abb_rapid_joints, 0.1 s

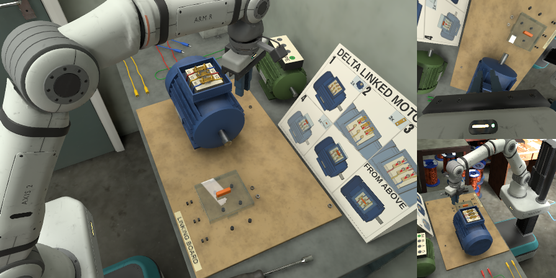R joints -18 33 70 0 77 80, 649 188 240, 0 1 -100, -89 -47 -1, 16. Torso joints 402. Base. Camera 374 -309 754, 21 59 -78, 92 -39 -5
MoveAbsJ [-17.6,32.6,70.1,0.3,77.0,79.8], vmax, fine, tool0;
g_MoveTo 16.1;
Set_torso [402.0];
Set_base [0.0,0.0,0.0];

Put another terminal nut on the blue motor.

MoveAbsJ [-13.3,34.5,71.0,0.4,74.4,73.0], vmax, fine, tool0;
Set_base [-0.1,0.0,0.0];
